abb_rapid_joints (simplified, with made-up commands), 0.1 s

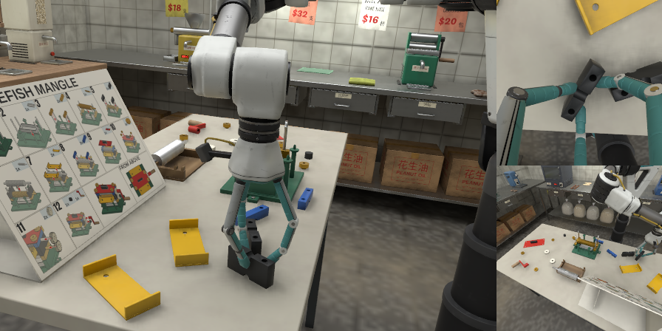R joints 88 28 -112 97 -96 68 36, 455 -40 35, 0 0 -100, -83 -56 0, 31, tips 0 -9 200, 23 16 199, -23 16 199. Torso joints 454. Base. Camera 628 553 413, -25 -91 -34, -97 24 6
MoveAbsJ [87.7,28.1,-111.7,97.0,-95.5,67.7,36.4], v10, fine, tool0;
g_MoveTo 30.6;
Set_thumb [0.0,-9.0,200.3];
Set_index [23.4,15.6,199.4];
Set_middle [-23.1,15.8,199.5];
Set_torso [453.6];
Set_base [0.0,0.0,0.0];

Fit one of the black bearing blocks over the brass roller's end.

MoveAbsJ [87.9,28.1,-111.6,97.1,-95.4,67.9,36.5], v10, fine, tool0;
g_MoveTo 15.6;
Set_thumb [0.0,16.9,189.3];
Set_index [19.6,-4.5,195.2];
Set_middle [-20.5,-3.6,195.7];
Set_base [0.1,0.0,0.0];
